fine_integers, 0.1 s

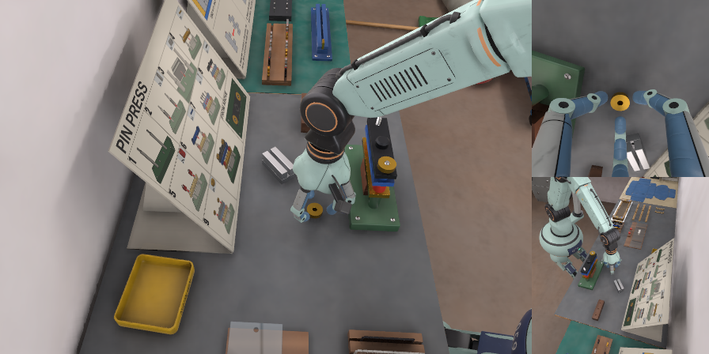R 454 -58 28, 1 0 -100, 99 16 1, 42, tips 0 -29 146, 25 14 146, -25 14 146. Base. Camera 356 408 689, 25 -58 -78, -92 -39 0
45383,-5829,2820,20308,23932,139,4215,0,-2919,14600,2536,1433,14639,-2506,1442,14611,0,0,0

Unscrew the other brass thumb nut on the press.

45366,-5828,5357,22433,21945,132,4222,0,-2928,14599,2526,1415,14642,-2566,1506,14610,-5,0,0
